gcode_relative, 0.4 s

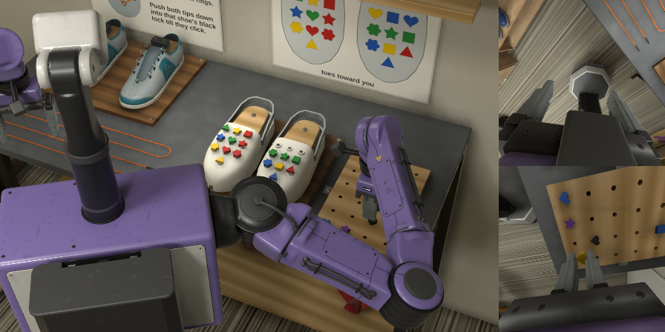R 244 -512 76, 0 0 -100, 83 -56 0, 17. L 438 176 247, 0 0 -100, 0 -100 0, 94. Base. Camera -782 -146 1263, 71 -8 -70, -15 -99 -4

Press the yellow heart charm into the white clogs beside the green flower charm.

T1 G91 G1 X77.8 Y53.1 Z28.5 A0.0 B0.0 C0.0 S0.0
